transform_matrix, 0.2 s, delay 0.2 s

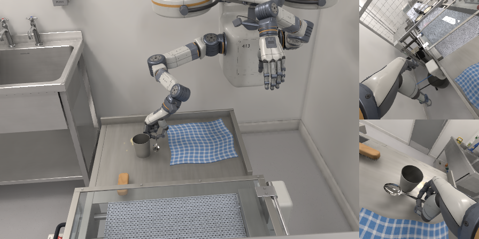R 452 -457 932, 20 -3 -98, -14 -99 1, 0, tips 17 35 106, 19 51 107, 7 44 66, -10 42 58, -22 41 53. L 528 -58 1226, 0 0 -100, -100 0 0, 96, tips 15 12 123, 21 -106 124, 4 -106 125, -13 -107 122, -28 -104 102. Camera 1611 -376 1837, -82 2 -58, 5 100 -5
right matrix: 0.970 -0.137 0.203 0.452 -0.133 -0.991 -0.033 -0.457 0.205 0.005 -0.979 0.932; gripper: 0.000; thumb: 0.017 0.035 0.106; index: 0.019 0.051 0.107; middle: 0.007 0.044 0.066; ring: -0.010 0.042 0.058; little: -0.022 0.041 0.053
left matrix: 0.000 -1.000 -0.001 0.528 -1.000 0.000 0.000 -0.058 0.000 0.001 -1.000 1.226; gripper: 0.096; thumb: 0.015 0.012 0.123; index: 0.021 -0.106 0.124; middle: 0.004 -0.106 0.125; ring: -0.013 -0.107 0.122; little: -0.028 -0.104 0.102

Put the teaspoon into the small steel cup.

right matrix: 0.970 -0.137 0.203 0.451 -0.133 -0.991 -0.033 -0.455 0.206 0.005 -0.979 0.948; thumb: 0.018 0.037 0.105; index: 0.019 0.050 0.106; ring: -0.011 0.042 0.058; little: -0.021 0.041 0.053
